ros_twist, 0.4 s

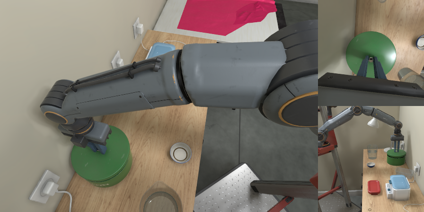R 534 558 128, 1 -1 -100, -71 -71 0, 20. Camera 223 503 728, 49 -29 -82, -50 -86 0

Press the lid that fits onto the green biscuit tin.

twist: {linear: {x: -0.003, y: 0.003, z: -0.059}, angular: {x: 0.00, y: 0.00, z: 0.00}}
gripper: {position: 0.000}
